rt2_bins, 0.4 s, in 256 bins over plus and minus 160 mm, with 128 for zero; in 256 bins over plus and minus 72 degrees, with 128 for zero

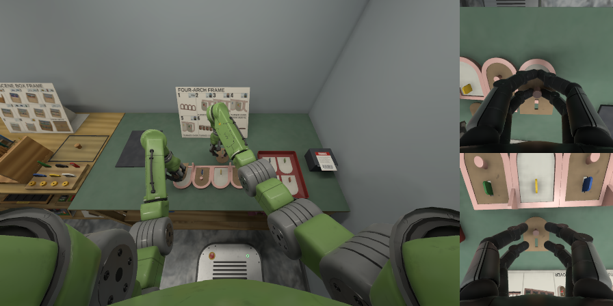R 588 48 86, -5 -1 -100, 0 100 -1, 26, tips 18 -21 146, 18 21 146, -18 21 146, -18 -22 147. L 444 253 86, -5 -7 -100, 0 100 -7, 0, tips 18 7 146, 18 -4 146, -18 -10 146, -18 14 146. Base. Head 0 54. Camera 108 2 752, 58 0 -81, 0 -100 0

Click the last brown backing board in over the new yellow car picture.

0 128 128 127 128 128 128 202 128 128 128 128 128 128 128 128 128 128 128 128 128 128 128 128 128 128 255 128 128 128 128 128 128 128 128 128 128 128 128 128 128 128 128 128
